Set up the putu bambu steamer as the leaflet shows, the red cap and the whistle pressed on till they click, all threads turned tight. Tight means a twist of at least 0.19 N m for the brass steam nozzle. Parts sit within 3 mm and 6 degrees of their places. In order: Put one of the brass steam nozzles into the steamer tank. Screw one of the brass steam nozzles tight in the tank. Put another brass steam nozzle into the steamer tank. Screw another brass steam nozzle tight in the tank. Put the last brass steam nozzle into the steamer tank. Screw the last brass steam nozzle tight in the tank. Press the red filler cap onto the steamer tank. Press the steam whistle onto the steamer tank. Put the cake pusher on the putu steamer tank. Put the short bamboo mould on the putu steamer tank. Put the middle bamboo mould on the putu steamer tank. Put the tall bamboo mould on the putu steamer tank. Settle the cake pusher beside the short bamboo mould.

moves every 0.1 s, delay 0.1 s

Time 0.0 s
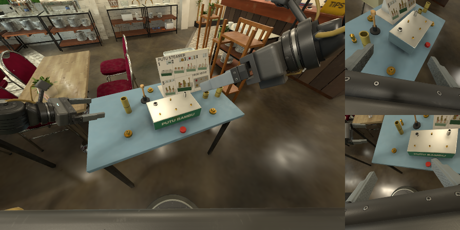C549 R526543316442568544571516569110e629493277 L423588336559549564574498433110e344575248

hold
B502500496
B506500486
B513500472
R502501502e500496494 L502501502 B520499459
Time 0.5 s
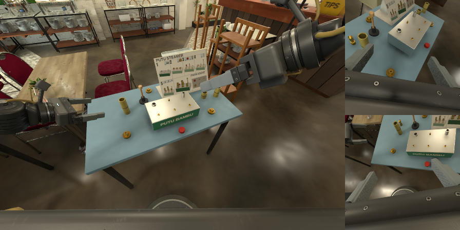C549 R526543316442568544571516569110e628493279 L423588336559549564574498433110e344575245

Re500494492 B525499447
L502501503 B529498438
Re499496494 L501499501 B533498430
B535498425
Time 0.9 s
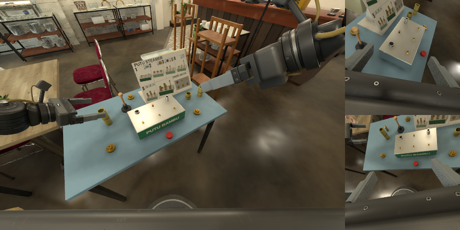C549 R527544316442568544571516569110e629492275 L423589336560549564574498433110e344575249

B536497424
L501500500 B536497423
R502500500 B534498429
B531498437
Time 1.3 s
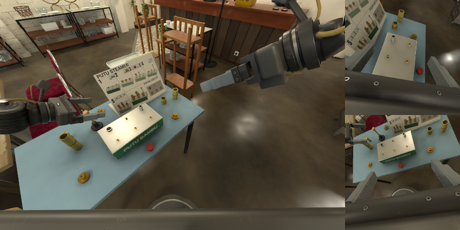C550 R527544316442568544571516569110e628491273 L423589336559550563574498433110e344575248

B528498442
B523499452
B516499466
R499499499e500503506 L499499498 B510499479
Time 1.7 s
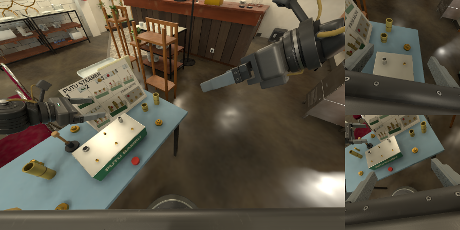C550 R527544316442568544571516569110e628491273 L423589336559550563574498433110e344575248

Re500505508 L498499497
R498499498e500507511 L498499497
hold
hold
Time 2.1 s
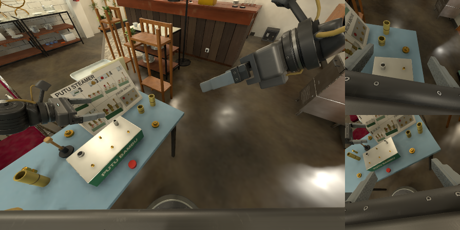C549 R526543316442568544571516569110e629493277 L423588336559549564574498433110e344575248

hold
hold
hold
hold
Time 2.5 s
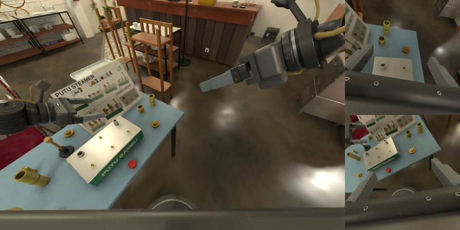C549 R526544316442568544571516569110e629493277 L423589336559549563574498433110e344575248

hold
hold
L490503502497497501460
L477507505494495501500
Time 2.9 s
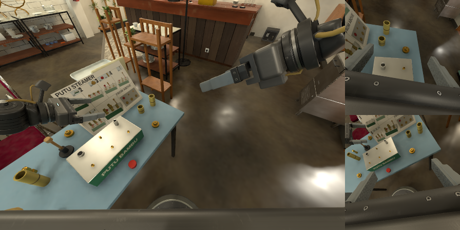C549 R526544316442568544571516569110e629493277 L422589336559550564575497433110e343574248

L462512508490491502500
L453516509488489503500
L447518511486487504500
L446518511485487504500
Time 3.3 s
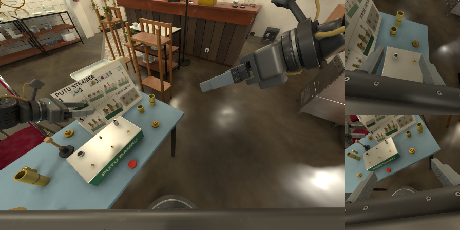C549 R526543316442568544571516569110e629493277 L405595340548562562583490445070e342567245

L446517511485487504500
L445517510485486504500
L445518510485486504500
L445519510486486504500e504504521
